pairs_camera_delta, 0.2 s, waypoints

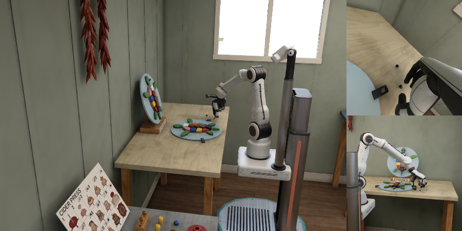R 333 7 2853, -1 94 33, -5 -33 94, 20, tips 23 36 155, 24 92 156, 9 62 105, -14 57 93, -30 56 84. Base. Camera 1032, 1 -94 -35

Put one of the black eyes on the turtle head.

position x=+1 y=+0 z=+2 rotation rx=+0.9 ry=-0.1 rz=-0.1 grip=-5 thumb thumb_x=+1 thumb_y=+5 thumb_z=-1 index index_x=+0 index_y=-1 index_z=+0 middle middle_x=-1 middle_y=+0 middle_z=+0 ring ring_x=-1 ring_y=+0 ring_z=+0 little little_x=+0 little_y=+0 little_z=+1 | base forward=+0 left=+0 turn_left=+0.0
